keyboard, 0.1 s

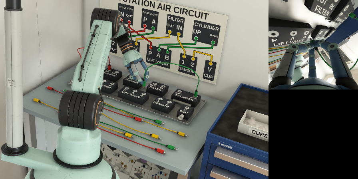R 85 832 1557, 47 72 -52, 62 -68 -38, 2, tips 0 -6 142, 11 2 144, -10 0 144. Base. Camera 934, 3 49 87, 100 -6 0

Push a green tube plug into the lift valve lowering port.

> f5 s1 z12
